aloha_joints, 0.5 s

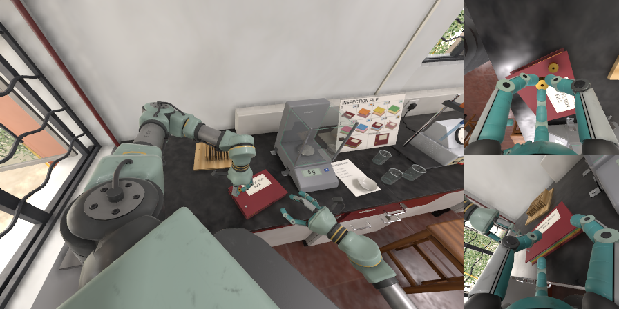R joints 36 28 -65 95 -71 25 -91, 466 88 979, 20 97 -15, 16 -19 -97, 69, tips 0 -8 147, 53 28 147, -51 30 147. L joints 74 61 -94 130 -138 98 120, 359 275 967, 0 1 -100, 19 98 1, 15, tips 0 15 145, 12 -7 146, -15 -8 146. Torso joints 490. Base. Head 43 45. Camera 85 57 1527, 51 48 -71, 68 -73 0
[1.289, 1.060, -1.636, 2.261, -2.408, 1.714, 2.087, 0.10, 0.000, 0.015, 0.145, 0.012, -0.007, 0.146, -0.015, -0.008, 0.146, 0.624, 0.484, -1.138, 1.655, -1.246, 0.441, -1.591, 0.49, 0.000, -0.008, 0.147, 0.053, 0.028, 0.147, -0.051, 0.030, 0.147, 0.490, 0.000, 0.000, 0.000, 0.750, 0.787]

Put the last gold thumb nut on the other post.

[1.184, 0.911, -1.540, 2.312, -2.524, 1.853, 2.691, 0.00, 0.000, 0.003, 0.139, -0.004, 0.001, 0.136, 0.003, 0.003, 0.135, 0.624, 0.484, -1.140, 1.657, -1.247, 0.439, -1.589, 0.49, 0.000, -0.008, 0.147, 0.053, 0.028, 0.147, -0.051, 0.030, 0.147, 0.490, 0.000, 0.000, 0.000, 0.750, 0.787]
